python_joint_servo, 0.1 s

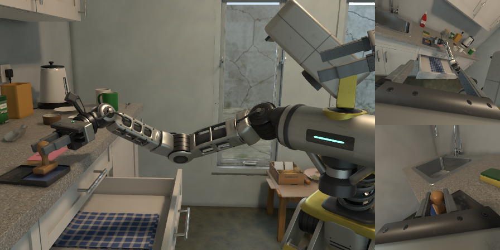R joints 42 55 -4 77 -98 50 -28, 625 -467 373, 94 26 -22, 27 -96 0, 29. L joints 92 43 -23 124 -73 76 40, 297 66 585, 34 -88 -32, -87 -42 24, 110. Torso joints 261. Camera 896 352 613, -66 -72 -22, -74 67 1
right.servo_j([0.732, 0.953, -0.072, 1.344, -1.706, 0.866, -0.496])
right.gripper.move(0.029)
left.servo_j([1.600, 0.755, -0.403, 2.166, -1.278, 1.331, 0.699])
left.gripper.move(0.110)
torso.move(0.261)

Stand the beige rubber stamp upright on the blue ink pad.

right.servo_j([0.718, 0.951, -0.067, 1.345, -1.701, 0.858, -0.506])
right.gripper.move(0.020)
